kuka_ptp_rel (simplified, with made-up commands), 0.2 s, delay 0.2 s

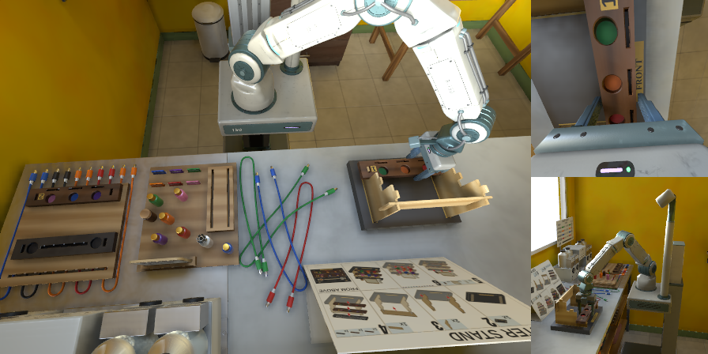R joints -64 43 -9 85 8 52 142, 372 496 72, 0 0 -100, -100 -1 0, 66. Torso joints 501. Base. Camera 669 1 740, -40 3 -92, 6 100 1

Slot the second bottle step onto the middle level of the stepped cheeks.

PTP_REL {A1 1.16, A2 -4.77, A3 -0.52, A4 3.86, A5 -0.43, A6 0.90, A7 -1.72}
